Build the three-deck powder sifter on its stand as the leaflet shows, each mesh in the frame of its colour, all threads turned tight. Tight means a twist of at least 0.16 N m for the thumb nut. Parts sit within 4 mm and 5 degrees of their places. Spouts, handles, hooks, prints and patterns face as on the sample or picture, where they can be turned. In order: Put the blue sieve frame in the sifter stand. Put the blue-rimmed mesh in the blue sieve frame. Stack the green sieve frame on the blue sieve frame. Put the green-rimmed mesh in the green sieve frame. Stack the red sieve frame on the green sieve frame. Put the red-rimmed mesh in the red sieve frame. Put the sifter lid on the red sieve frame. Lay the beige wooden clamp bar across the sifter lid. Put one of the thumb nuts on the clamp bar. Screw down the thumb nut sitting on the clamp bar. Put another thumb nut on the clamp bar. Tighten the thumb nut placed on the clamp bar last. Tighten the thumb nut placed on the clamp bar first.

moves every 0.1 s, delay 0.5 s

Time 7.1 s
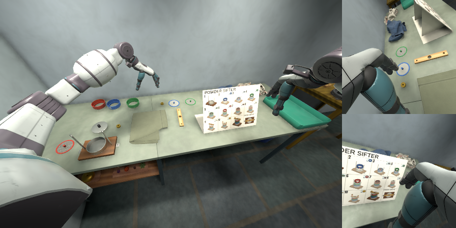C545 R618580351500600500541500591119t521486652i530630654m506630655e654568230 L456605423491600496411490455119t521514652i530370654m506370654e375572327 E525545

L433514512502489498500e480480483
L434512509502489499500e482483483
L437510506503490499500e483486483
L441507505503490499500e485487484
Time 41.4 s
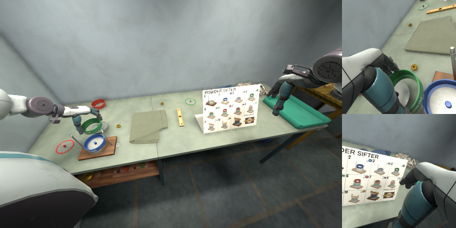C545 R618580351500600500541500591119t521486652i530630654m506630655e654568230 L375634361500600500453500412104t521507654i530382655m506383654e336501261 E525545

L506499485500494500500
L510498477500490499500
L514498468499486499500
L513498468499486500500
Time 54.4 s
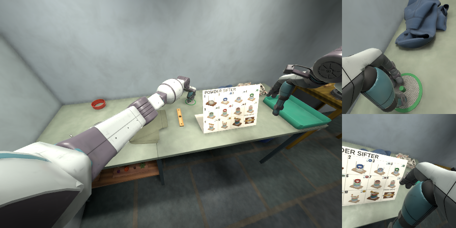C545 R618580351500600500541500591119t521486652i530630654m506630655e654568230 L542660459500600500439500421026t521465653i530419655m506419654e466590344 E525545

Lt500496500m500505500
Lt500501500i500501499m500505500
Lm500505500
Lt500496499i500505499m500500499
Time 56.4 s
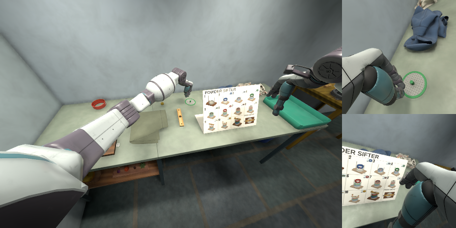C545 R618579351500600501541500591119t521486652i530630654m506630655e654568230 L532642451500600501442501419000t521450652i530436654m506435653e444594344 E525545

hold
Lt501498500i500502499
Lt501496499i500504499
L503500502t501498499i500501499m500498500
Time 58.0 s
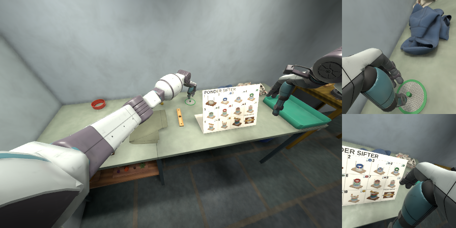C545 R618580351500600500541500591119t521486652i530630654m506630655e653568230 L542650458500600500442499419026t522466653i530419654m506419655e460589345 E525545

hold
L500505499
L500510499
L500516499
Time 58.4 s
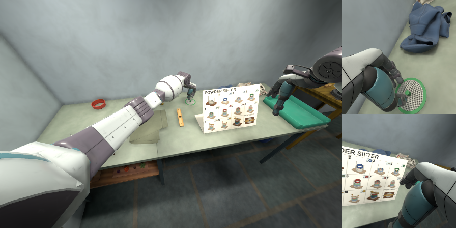C545 R618580351500600500541500591119t521486652i530630654m506630655e654568230 L542652458500600500442500419026t522466653i530419654m506419655e461590345 E525545

L500517501
L500515501
L500510500
L500504500
hold
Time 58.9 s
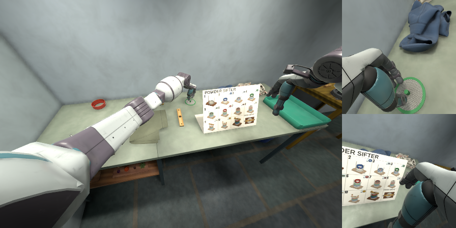C545 R618580351500600500541500591119t521486652i530630654m506630655e654568230 L542654458500600500442500419026t522466653i530419654m506419655e462591344 E525545

hold
hold
hold
L501501499
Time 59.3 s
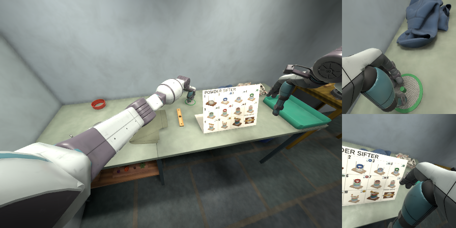C545 R618580351500600500541500591119t521486652i530630654m506630655e654568230 L542659458500600500442500419026t522466653i530419654m506419655e464592344 E525545

hold
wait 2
Lt500497500m500502500
Lt500494500i500504500m500506500
Lt500494500
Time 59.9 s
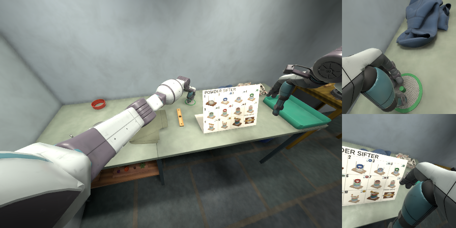C545 R618580351500600500541500591119t521486652i530630654m506630655e654568230 L542660458500600500442500419026t522466653i530419654m506419655e464592343 E525545

Lt500495500m500506500
Lt500495500i500504500m500506500
Lt500496500m500506500
Lt500495500i500504501m500506500
Lt500495500i500504500m500506500
Lt500495500i500505500m500506500
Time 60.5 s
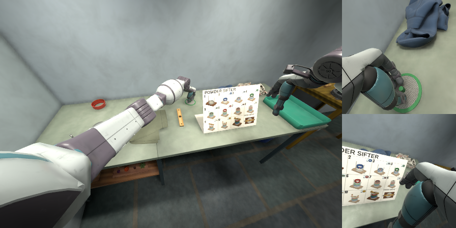C545 R618580351500600500541500591119t521486652i530630654m506630655e654568230 L542660458500600500442500419018t522461653i530421654m506423655e464592343 E525545

Lt500498499i499502499m500501499
Lt500495498i499504499m500500499
Lt501492496i499506497m500500498
L500499500t501491497i500507498
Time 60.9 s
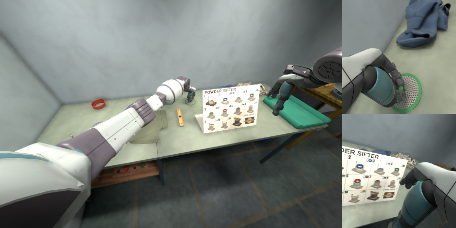C545 R618580351500600500541500591119t521486652i530630654m506630655e654568230 L542660458500600500442500419008t522456653i530425655m506430655e464592343 E525545

L500491500t501491497i500508497m500502499
L499481499i500508498
L494467496500499500500t502492498
L485459490500498500500e463500504
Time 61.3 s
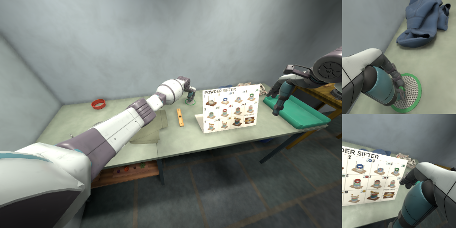C545 R618580351500600500541500591119t521486652i530630654m506630655e654568230 L542660458500600500442500419004t521455653i530426655m506434654e464592343 E525545

L473462481500498499500
L462472472499498499500
L454481467498497500500
L453483466499497500500
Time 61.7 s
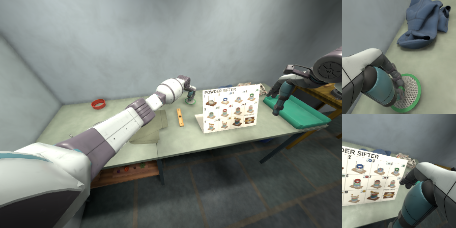C545 R618580351500600500541500591119t521486652i530630654m506630655e654568230 L542657457500600500441500419001t520453652i530427655m506436653e462592344 E525545

L453485465499498500500
L453486465499498500500
L453485465498497500500e442499483
L453485465498497500500e443495483
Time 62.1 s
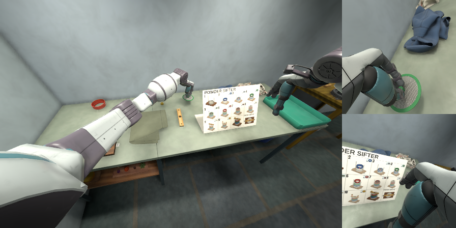C545 R618580351500600500541500591119t521486652i530630654m506630655e654568230 L533642451500600501444501417001t520453653i530427655m506436653e443595343 E525545

L453486465498498500500
L453486465499498500500
L453485466499498500500
L453485466498497500500
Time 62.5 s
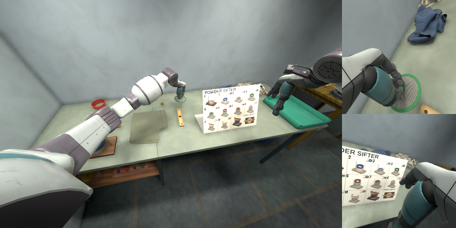C545 R618580351500600501541500591119t521486652i530630654m506630655e654568230 L515636437500600501447501415001t520453653i530427655m506436653e418599337 E525545

L453486465498497500500
L453486465
L453486465499498500500t504493498e447467471
L453485466499497500500e447459470
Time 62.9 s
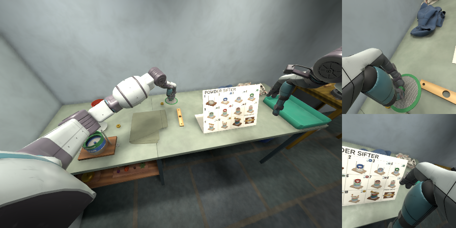C545 R618579351500600501541500591119t521486652i530630654m506630655e654568230 L496629423500600501450501413001t520453653i530427655m506436653e395597328 E525545

L452485466499497500500
L453486466499497500500
L458486470
L464488474498498500500
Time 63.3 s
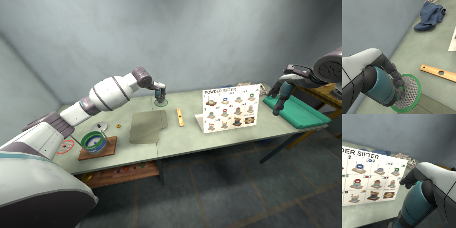C545 R618579351500600501541500591119t521486652i530630654m506630655e654568230 L478623408500600501453501412001t520453653i530427655m506436653e374590318 E525545

L468490476498498500500
L470490477
L471489477499499500500e487412477
L470489477499498500500e492426474
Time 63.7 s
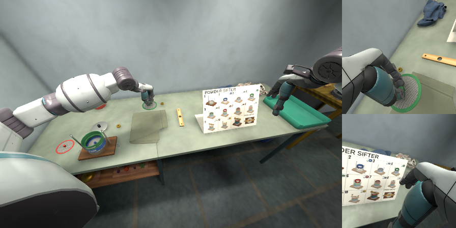C545 R618580351500600500541500591119t521486652i530630654m506630655e654568230 L459618395500600501457501410001t522453653i530427655m506436653e353571305 E525545

L464488474e494432466
L458489470499498500500
L455484468500497500500
L454487465500497500500
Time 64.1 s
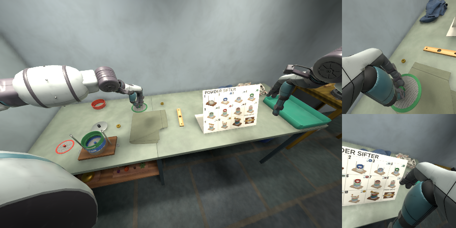C545 R618580351500600500541500591119t521486652i530630654m506630655e654568230 L446613384500600500459500409001t522453653i530427655m506436653e342540294 E525545

L454489465500497500500
L453491465499498500500
L453494465499498500500
L453497465499497500500
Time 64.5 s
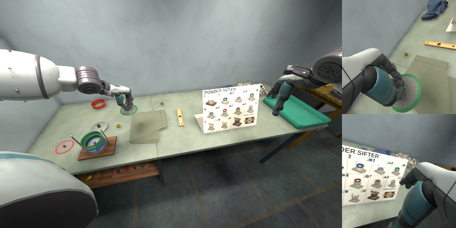C545 R618579351500600501541500591119t521486652i530630654m506630655e654568230 L432608374500600500461500408001t522453653i530427655m506436653e339510281 E525545

L453501465499497500500
L453505466499497501500
L459518470
L467533475499499500500
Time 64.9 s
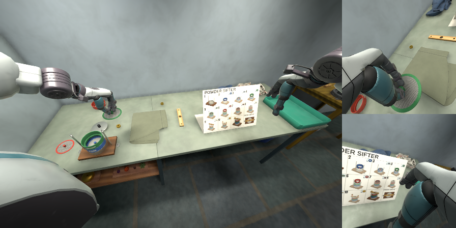C545 R618580351500600501541500591119t521486652i530630654m506630655e654568230 L413604360500600501465501406001t522453653i530427655m506436653e342486262 E525545

L479546485499499500500
L489549494
L498542500t502493498i499509497
L500529501
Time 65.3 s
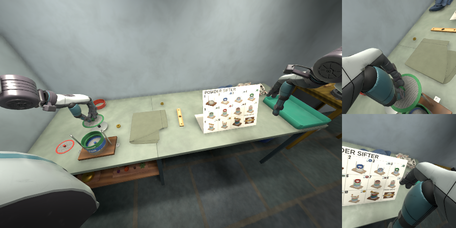C545 R618580351500600501541500591119t521486652i530630654m506630655e654568230 L394603345500600501468501405001t522453653i530427655m506436653e347472246 E525545

L502515500
hold
hold
hold
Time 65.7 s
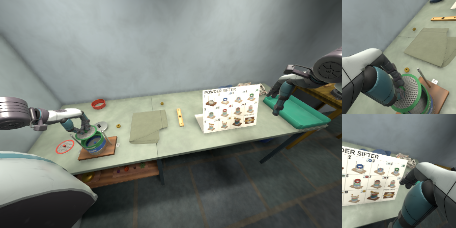C545 R618580351500600501541500591119t521486652i530630654m506630655e654568230 L384619338501600500470500405001t522453653i530427655m506436653e339487239 E525545

hold
hold
L499502500502500500500
L499505500504500499500
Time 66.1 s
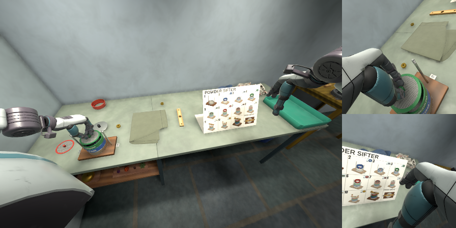C545 R618580351500600500541500591119t521486652i530630654m506630655e654568230 L384628338500600500470500405001t522453653i529427655m506436653e334497239 E525545

L499511500
L499516500502500500500
L500519500
L500519500
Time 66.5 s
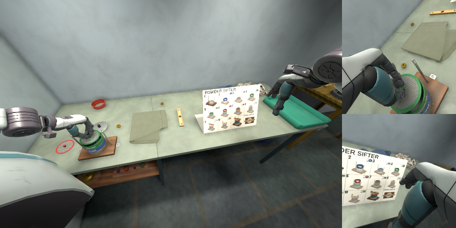C545 R618579351500600500541500591119t521486652i530630654m506630655e654568230 L384627338500600500470500405001t522453653i529427655m506436653e334497239 E525545

L500514500
L501510500
hold
hold
